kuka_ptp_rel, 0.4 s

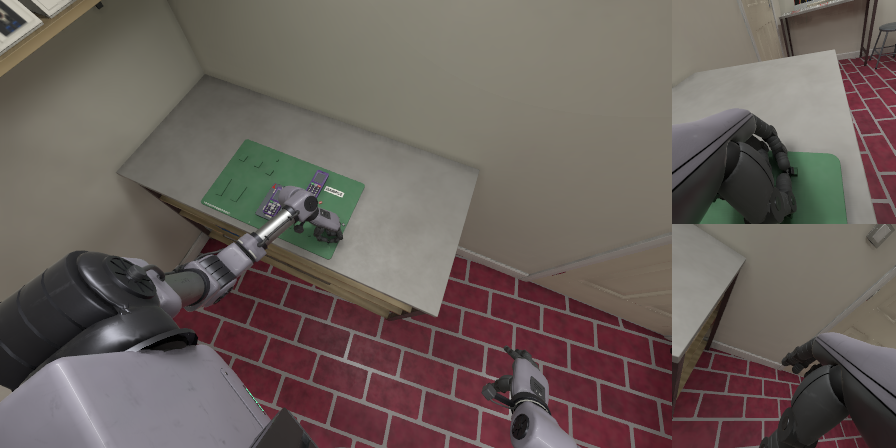R joints -9 36 105 -151 56 -170, 428 -319 131, 0 0 -100, 100 0 0, 96, tips 15 -12 123, 26 105 124, 5 106 125, -16 106 122, -40 102 103. L joints 1 16 82 54 -71 -44, 395 265 8, -26 -23 -94, -76 65 5, 0, tips 15 -36 108, 22 -54 109, 5 -43 72, -11 -40 64, -27 -37 58. Torso joints 621. Base. Head 45 68. Camera 201 40 889, 27 27 -92, 70 -71 0

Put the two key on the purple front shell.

R: PTP_REL {A1 -0.02, A2 -0.05, A3 0.02, A4 -0.04, A5 0.01, A6 0.00}
L: PTP_REL {A1 -5.58, A2 4.84, A3 11.25, A4 0.35, A5 2.22, A6 10.64}
L: GRIP(0.1)
L: SET_middle({middle_x 0.0, middle_y -0.1, middle_z -4.4})
L: SET_ring({ring_x -0.1, ring_y -0.1, ring_z -3.2})
L: SET_little({little_x -0.1, little_y 0.0, little_z -1.6})
